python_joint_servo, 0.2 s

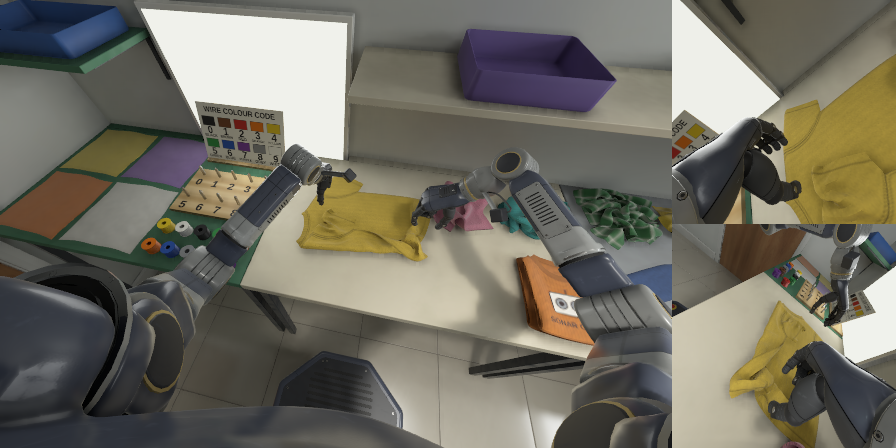R joints 39 62 -70 66 91 -82 -70, 530 -155 861, -1 0 -100, 0 100 0, 29, tips 15 16 125, 15 78 125, 7 43 74, -10 40 66, -21 39 60. L joints 28 42 -54 83 17 -75 29, 598 150 850, 0 0 -100, -100 1 0, 56, tips 15 -11 124, 21 -82 125, 4 -82 125, -13 -83 121, -28 -86 110. Torso joints 560. Base. Head 11 55. Camera 105 14 1411, 56 11 -82, 20 -98 0
right.servo_j([0.682, 1.083, -1.228, 1.156, 1.593, -1.429, -1.219])
right.gripper.move(0.029)
right.move_thumb(0.015, 0.016, 0.125)
right.move_index(0.015, 0.078, 0.125)
right.move_middle(0.007, 0.043, 0.074)
right.move_ring(-0.010, 0.040, 0.066)
right.move_little(-0.021, 0.039, 0.060)
left.servo_j([0.487, 0.739, -0.945, 1.457, 0.294, -1.312, 0.505])
left.gripper.move(0.056)
left.move_thumb(0.015, -0.011, 0.124)
left.move_index(0.021, -0.082, 0.125)
left.move_middle(0.004, -0.082, 0.125)
left.move_ring(-0.013, -0.083, 0.121)
left.move_little(-0.028, -0.086, 0.110)
torso.move(0.560)
base.move(0.000, 0.000, 0.000)
head.move(0.197, 0.958)

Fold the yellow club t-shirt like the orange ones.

right.servo_j([0.685, 1.084, -1.227, 1.163, 1.591, -1.429, -1.217])
right.move_index(0.015, 0.077, 0.125)
right.move_middle(0.006, 0.043, 0.074)
right.move_ring(-0.010, 0.041, 0.065)
left.servo_j([0.486, 0.743, -0.942, 1.461, 0.297, -1.319, 0.504])
left.gripper.move(0.057)
left.move_middle(0.004, -0.083, 0.125)
